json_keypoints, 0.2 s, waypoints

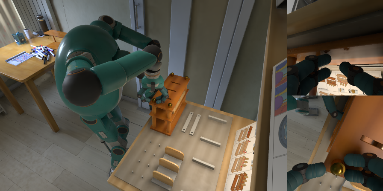R 313 -269 189, 1 1 -100, 100 3 1, 24, tips 0 -21 129, 12 20 131, -12 19 130. L 359 -185 43, 46 -64 -61, 81 59 -1, 12, tips 0 15 145, 12 -14 146, -12 -14 147. Base. Camera 323 -867 753, -6 75 -66, 100 4 -5
{"right": {"points": [312.1, -270.6, 308.6, 291.0, -269.7, 188.4, 334.6, -268.2, 188.7], "thumb": [0.0, -21.1, 129.2], "index": [11.5, 19.9, 130.8], "middle": [-11.5, 19.4, 130.4]}, "left": {"points": [303.5, -108.1, 116.0, 372.0, -175.7, 42.5, 346.3, -194.5, 42.8], "thumb": [0.0, 15.1, 145.3], "index": [11.5, -13.8, 146.5], "middle": [-11.5, -13.9, 146.8]}, "base": [0.0, 0.0, 0.000]}

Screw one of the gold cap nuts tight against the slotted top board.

{"right": {"points": [312.7, -271.8, 308.6, 294.4, -281.1, 188.3, 332.6, -259.2, 188.9], "thumb": [0.0, -20.1, 129.2], "index": [11.5, 19.4, 130.6], "middle": [-11.5, 19.9, 130.9]}, "left": {"points": [303.8, -108.2, 114.2, 372.6, -175.2, 40.4, 346.3, -194.4, 40.6], "thumb": [0.0, 15.0, 145.1], "index": [11.5, -14.2, 146.9], "middle": [-11.5, -14.2, 146.9]}, "base": [-0.1, 0.1, 0.000]}
